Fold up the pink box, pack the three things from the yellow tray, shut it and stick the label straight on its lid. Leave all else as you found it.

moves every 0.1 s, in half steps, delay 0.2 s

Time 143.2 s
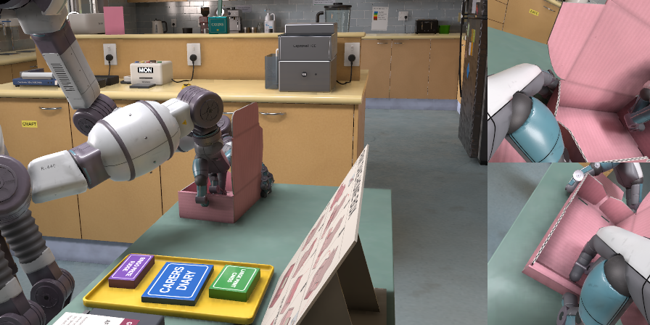C515 R480619572494594467538533587007t524540633i526580633m508555581e387584508 L497620620472554421406500534119t521518648i530360645m507363652e383587716

Rt503519490i503485495
Rt503521489i503484494m500500499
hold
Rt502520489i502485494
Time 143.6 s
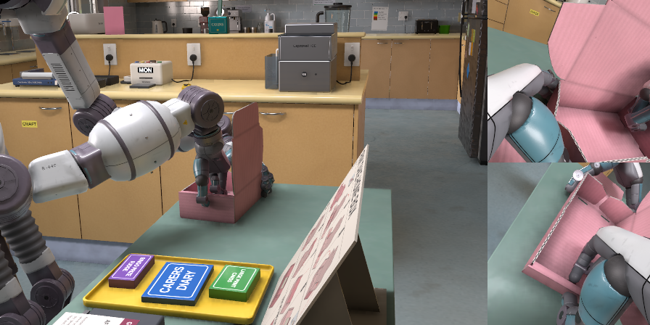C515 R481619572494594467537533587005t525541633i527576632m508556580e387584508 L497619621472554421406500534119t520518648i530360645m507363652e383587716

Rt502520490i502486495
R499502503498500501500t501510495i501493497
R499504503496500502500t500500499i500500499
R500506504492502501500t500499499m500501500
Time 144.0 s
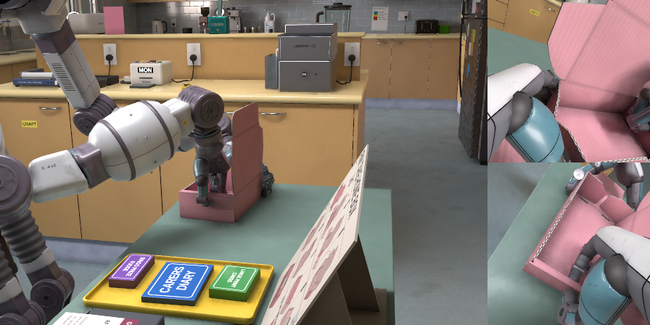C515 R481619572494594466537533587000t526544633i529572632m508556579e387584508 L497619621472554421406500534119t520518648i530360645m507363652e383586716

R500506504492502501500i500501500
R500506504492500501500t500500499i499502501
R500504504494500502500
R500504504494500502500t500496500i499505500m500499501
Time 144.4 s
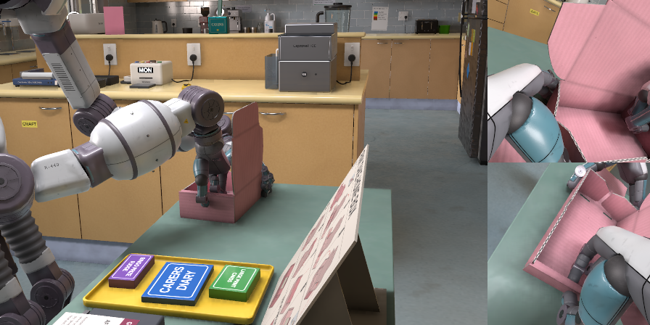C515 R481619572493593463538536585003t525541633i529572631m508556579e388584509 L497619621472554421406500534119t520518648i530360645m507362652e383586716

R500504504494502500500t500492500i499508502m500498506
R500502504492502501500t500501501i499500504m500498515 Li500504501m500513502
R500500500490500502500t500500501i499499504m500499513
R501500497490500502500t499499501
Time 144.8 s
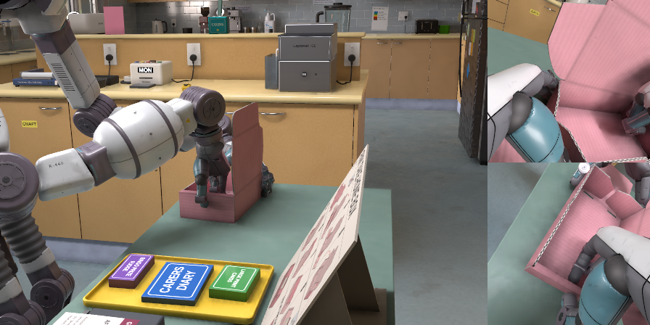C515 R480620573492591459537541583007t525538633i528576632m508556579e390584510 L497619621472554421406500534119t520518648i530360645m507363652e383586716

R499500498491502504500i500496500
R497500499491502504500i501494500
R497500499490500502500
R498500496490500502500t500503499i500498499
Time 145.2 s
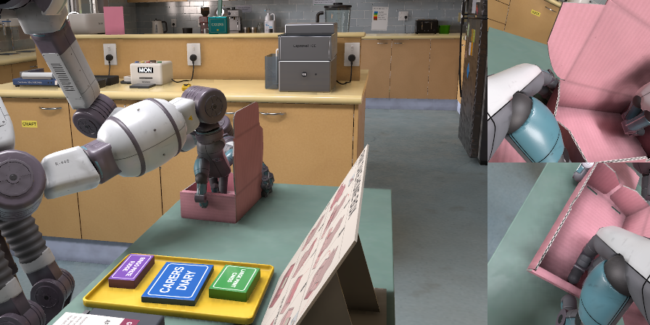C515 R480620572489587452537548580010t524535634i526576636m508554593e392583511 L497619621472554421406500533119t520518648i530360645m507362652e383587716

R498500494488502503500t500505498i500497497m500500498
Rt501504498m500500497
R498500496496500502500
Rt501502499m500500498
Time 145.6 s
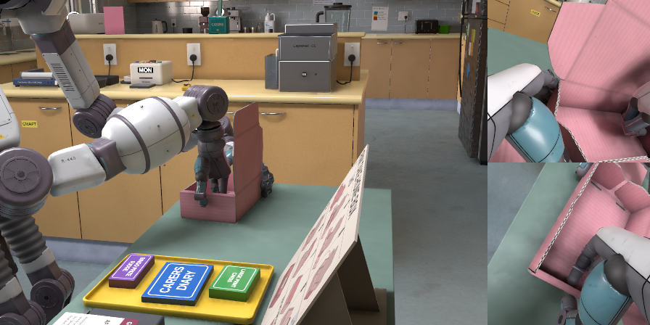C515 R480619572488584447537553576008t524536633i527574636m508555593e395582513 L497620621472554421406500533119t521518648i530360645m507362652e383587716

Rt500503499m500500498
Ri501495498
Rt500504499i501494498m500500498
hold
Ri501493497
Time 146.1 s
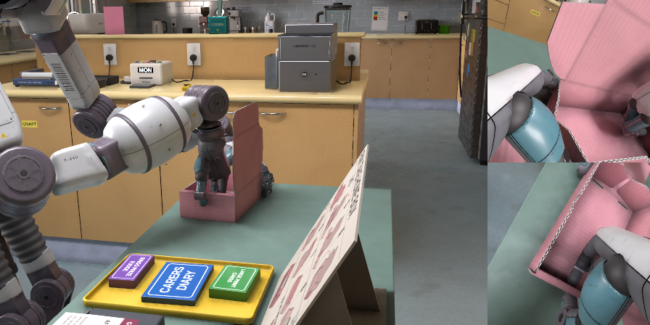C515 R479619572487582445536556575006t524538632i527574635m509555588e396582513 L497620620472554421406500533119t521518648i530360645m507362652e383587716

Rt500505498m500500499
R499504498t501505498i502492497
R499510498t501506498m500500498
R499514498t501508497i502490496m500500498 Li500502501
R498514496t500509497m500500498
R497518497i501491497m500500498
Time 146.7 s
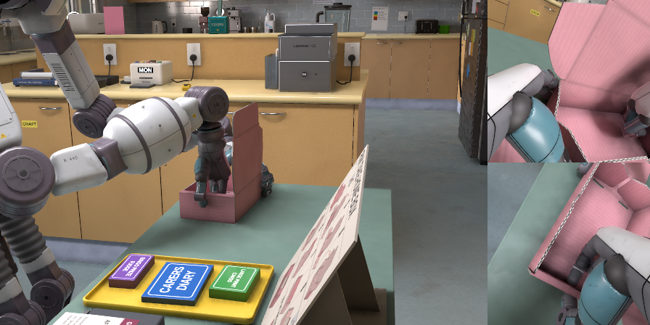C515 R479620572487582445537556575006t525538633i527574635m509555586e396582513 L497620620472554421406500533119t521518648i530360645m507362652e383587716

R497520497t501511496m500500498
R496520495m500500498
Rt502513495m500500498
Ri501492498m500500498
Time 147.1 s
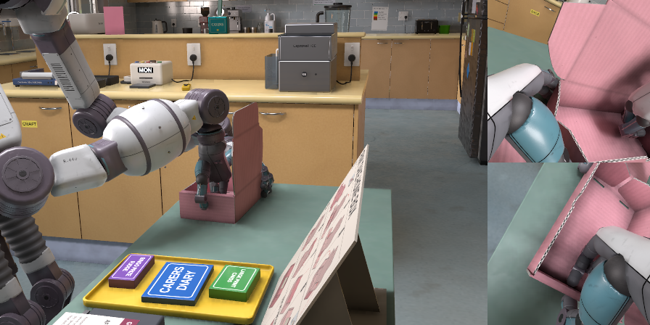C515 R480621572488583445537555575005t524537633i528570632m509555584e395582513 L497620620472554421406500533119t521518648i530360645m507362652e383587716

hold
Rt501514494i501492498m500501498
R496516495
R496520495
R495522493
Rt501515494i501492499m500500498
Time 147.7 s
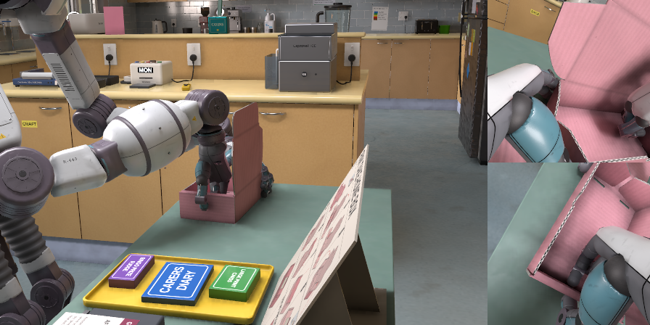C515 R480622572488583445537555575005t524537633i528569631m509556580e395582513 L497620621472554421406500533119t521518648i531360644m508362652e383587716

hold
hold
R495522493 Lt497483504m499514502
R495526493
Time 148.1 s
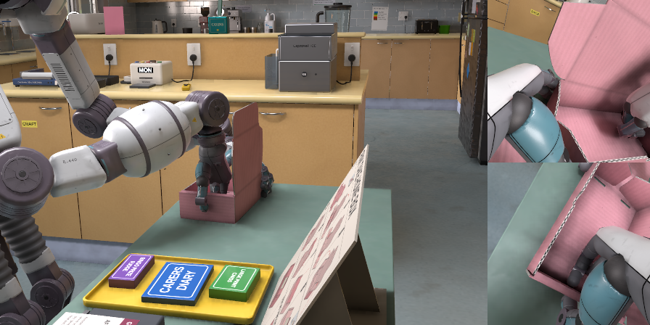C515 R480623572488583445537555575005t524537633i528568629m509556579e395582513 L497620621472554421406500533119t521518648i531360644m508362652e383587716

hold
hold
hold
R493526494
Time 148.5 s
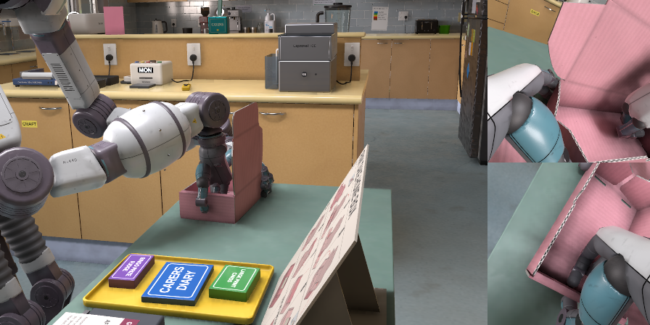C515 R480623572488583445537555575004t524537634i529566628m509556578e395582513 L497620621472554421406500533119t521518648i530360644m507362652e383587716

R493530494
Ri500496503
hold
hold
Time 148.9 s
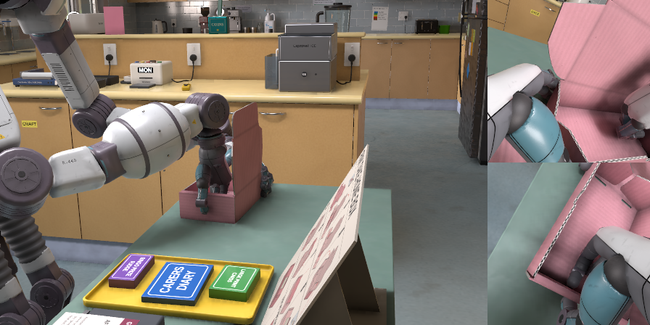C515 R480624573488583446537554575004t523536634i529565627m509556578e395583513 L497620621472554421406500533119t521518648i530360644m507362652e383587716

R494532492
R494536492
hold
hold
R494522490t502512495i500499503
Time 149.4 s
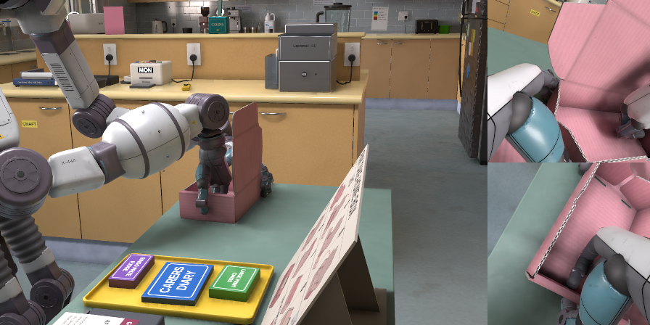C515 R480624573488584446537554576004t524536635i529563627m509556578e394583513 L497620621472554421406500533119t521518648i530359644m507362652e383587716

R494512490t500504498i500500501
R493504488491502504500t500499500i500500499
R493498488489502505500i500500499
R495492487489500505500t500498500i500499500 Lt496483504i500502501
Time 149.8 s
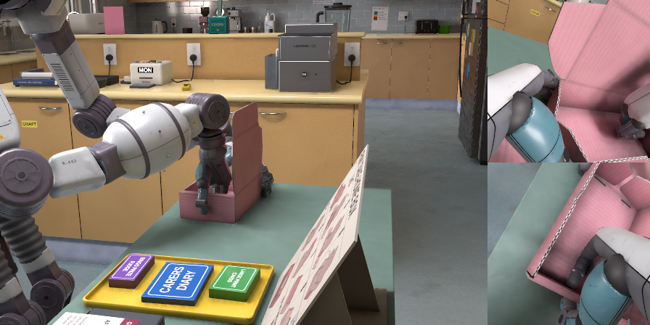C515 R480624572488583446537554575004t524536635i529565627m509556578e395583513 L497620621472554421406500533119t521518648i531360644m507362652e383587716

R495486489491500504500i500499500
R496486491491500504500t500497500i500500499
R494488492493500503500t501505498i498508507m500499515
R496494495494502502500t501507498i498508507
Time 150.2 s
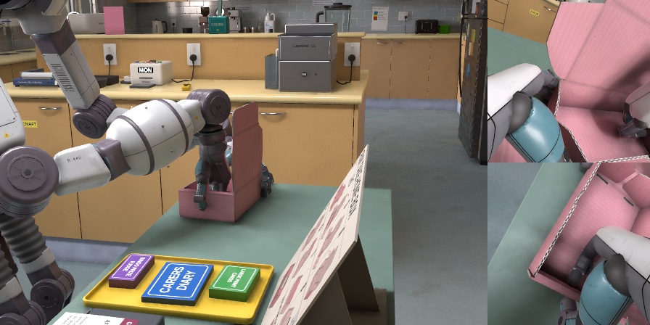C515 R479621571485580441536559572008t524534635i528568628m509556578e397582514 L497619620472554421406500533119t521518648i530359644m508362652e383587716

R498498496496502502500i498506506
R499502498496500502500t500506500
R500502500t500502499i500497499 Lm500516503
R500500500508500499500t500503499i501495498m500500498
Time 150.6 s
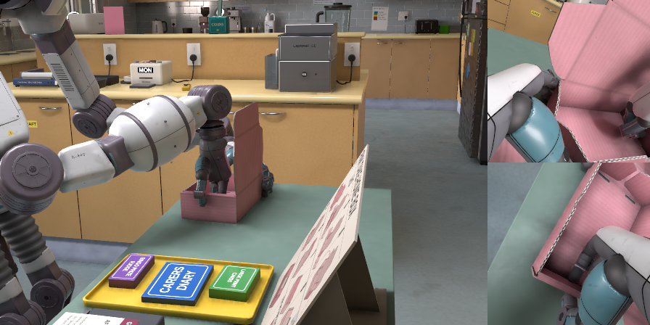C515 R479619571484577438536563569008t524539633i526580636m509555593e399581514 L497619620473554420405500533119t521517649i530359644m507362652e383587716

R499500498520500496500t500503498i501494498m500500496
R500500496524498494500
R498500494523498493500t501503498i501495498m500500496
R500498496525498492500t501504498i501495498m500499496
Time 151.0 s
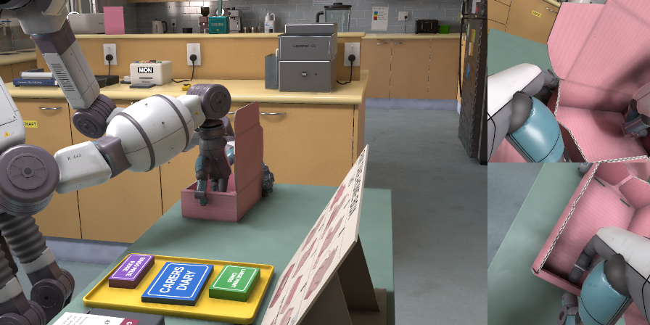C515 R479619571486582444536557574005t524541633i526577635m509555591e397581513 L498619621473554420405500532119t520517648i530359644m507362652e383587716

R500498496526498494500t501505498m500499497
R500498496526498494500t500506498i500497499m500499497
R500498494525498492500t500508497i500497499
R500500494517500495500t500509496i500496499
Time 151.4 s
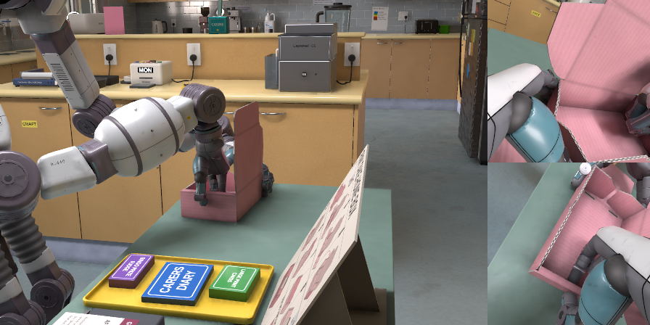C515 R479618572490590457537543582004t525541633i527573633m509556588e391583510 L497619620473554420405500532119t520517649i530359644m508362652e383587716

Rt501510496i501495499m500499498 Lt495484503m499516502
Rt501511495i501495498
Rt501512495i501495498m500499498
hold
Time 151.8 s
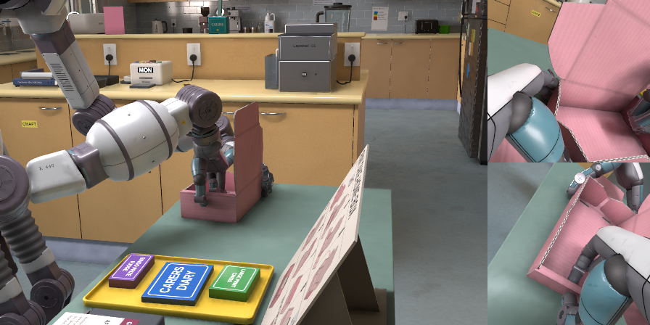C515 R480618572494594467537533587003t525541634i527571633m508558586e386584507 L497619620473554420405500532119t521517649i530359644m508362652e383587716

Rt501512494i501494498m500498498
Ri501494497
Rt500512493i501493497m500499498
Rt501513493
R502498495510500498500t501514492i501493496
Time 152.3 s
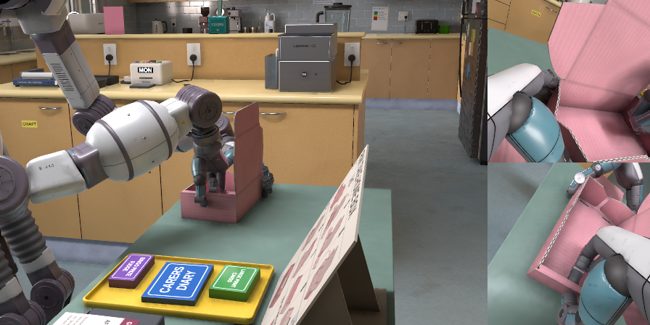C515 R480618572494594467537533587002t525542634i528571634m508558584e386584507 L497619620473554421405500532119t521517648i530359644m507362652e383587716

R502498495522500495500
R501496493532500493500i502492496m500498499
R503496492534500492500t501516492i502490496m500498499e454514493
R505494491534502492500
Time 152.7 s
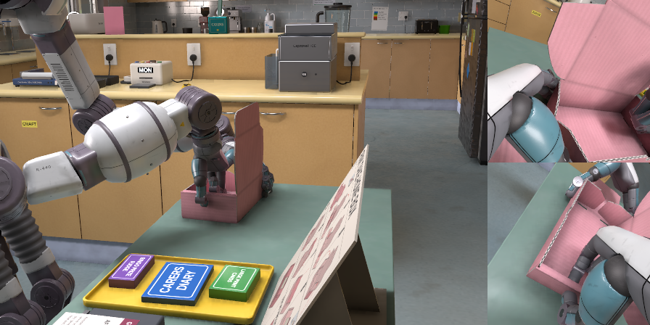C515 R480618572495596474537526589002t525543634i527570633m508559582e384584506 L498620620473554420405500532119t521517648i530359644m507362652e383587716

R504496494534502494500m500498499
R504500494526500495500i501490495
R503508497514500496500m500498499 Lt494485503i502503501
R503512497t501516492i502488494
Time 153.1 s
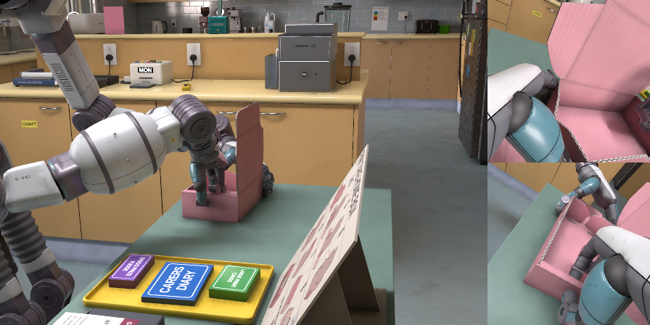C515 R481617573500600497537502593000t525545634i528570635m508558580e375587505 L498619621473554420405500532119t521517649i530359644m507362652e383587716

R503514497
R503518497501502502500
R502524495
R502526495 Lm500518503
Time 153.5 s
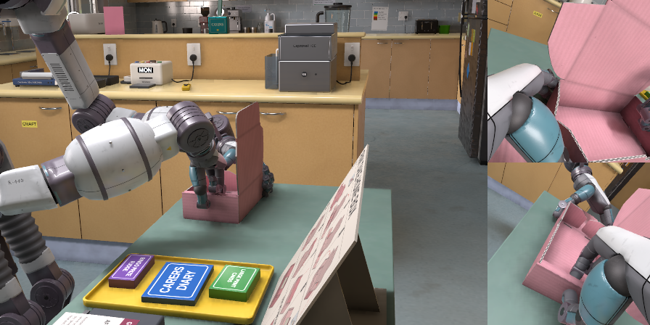C515 R481618573503600503537496593000t525545634i527569635m508557579e373587505 L498619621474554420405500531119t520517649i530359644m507361652e383587716

hold
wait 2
R502530495
R502534495
R502534495
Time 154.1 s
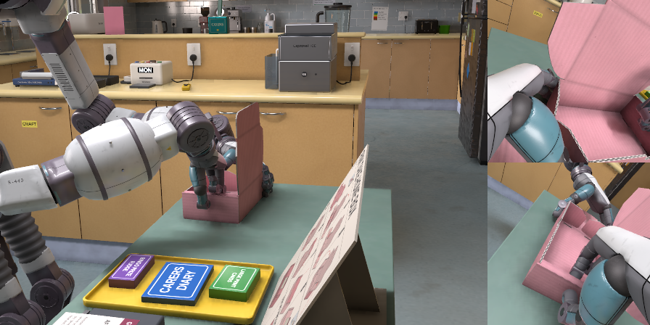C515 R481618573503600502537497593000t525544634i528569634m508558578e373587505 L497620621474554420405500531119t520516649i530358644m507361652e382587716

hold
Lt494487502
hold
R502536495
R502540495
R501544493
hold
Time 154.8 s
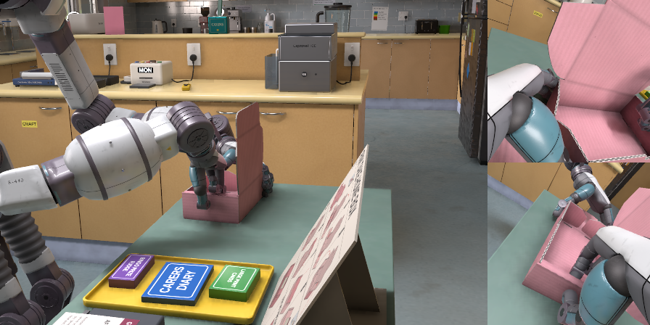C515 R481618573503600502537497593000t525544633i528568634m508558578e373587505 L497620621474554420405500531119t520516649i530358644m507361652e382587716

R500544494
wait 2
R501542493t501513495i502492496m500499501
R501538493t500504499i500497499m500500501
R500536494t500499500i499500500
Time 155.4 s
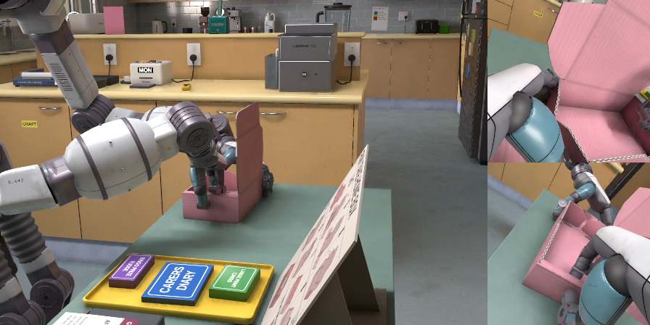C515 R481618573503600502537497593000t525543633i528568634m508558577e373587505 L497619621474554420405500531119t520516649i530358644m507361652e382587716

R500532494i499501500
Ri500502500
Rt500500499i500502500
Rt500498500i500505501m500500503
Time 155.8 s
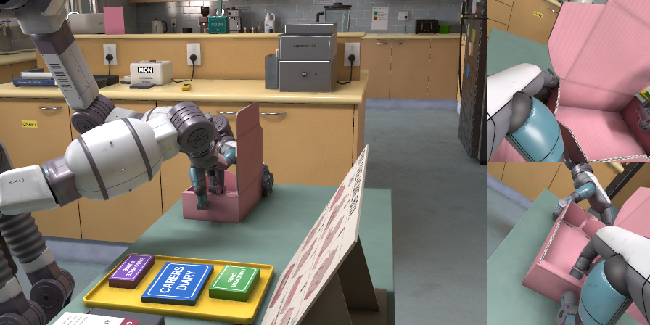C515 R481619573503600502537497593002t525541633i528568634m508558576e373587505 L497619621474554420405500531119t520516648i531358644m507361652e382587716

Rt500495500i499508501m500497506
Rt500495500m500499510
Rt499496500i499505501m500495515 L501504502
R499526492t499499500m500498520
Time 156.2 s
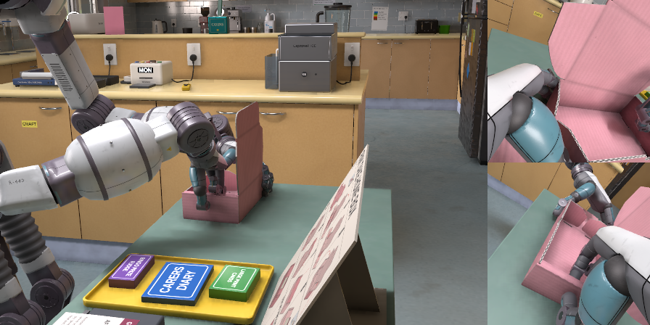C515 R481619573503600502537497593007t525539633i527573634m508557576e373587505 L497619621474554420405500531119t520517648i531359644m507361652e382587716

R500518494t499497500i499505500m500497520
R500514496t500497500i499506500m499503522
R502508499t500498500m499505519
R501502502498498501500m499506518
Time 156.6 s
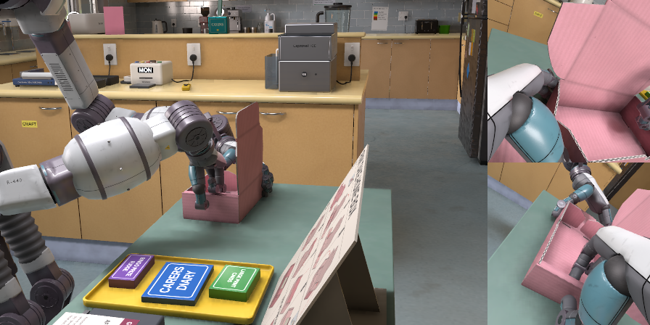C515 R481617573504600502537496593010t524535633i526579635m509552584e373587505 L497619621474554420405500531119t520516648i530359644m507361652e382587716

R494492507492496490500m499507515
R489484509489494483500m499505512 Lt494487503i500504502m501517503
R486476508486492478500m500506506e480500493
R488476503488492481500m500500496
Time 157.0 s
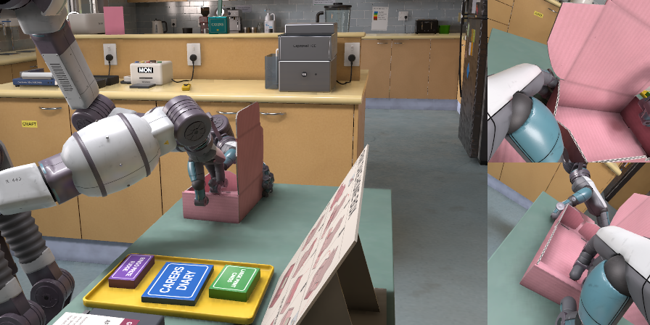C515 R481615572506600502537497593015t524533633i526584635m508553598e372587504 L498619621474554420405500531119t519517648i530359644m506362652e382587716

R490490502494496492500m500498493 Lt497483504i500503502m500517503
Rm500497493
Rm500498495
hold
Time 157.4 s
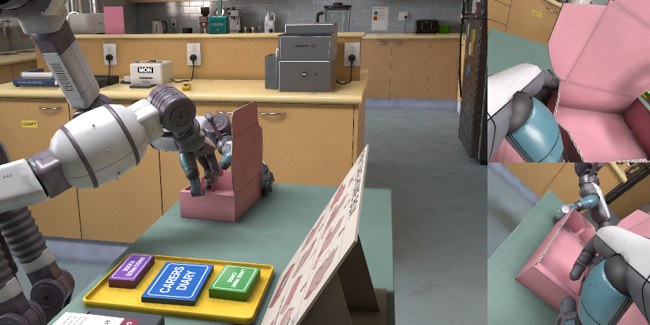C515 R479610573520598493532500595018t524533633i526584635m508559604e369587502 L497619621473554420405500532119t517519648i530360645m507363652e383587717

Rm500499497
Rm500499497 Lt499483504
R497506499
Rm500499497
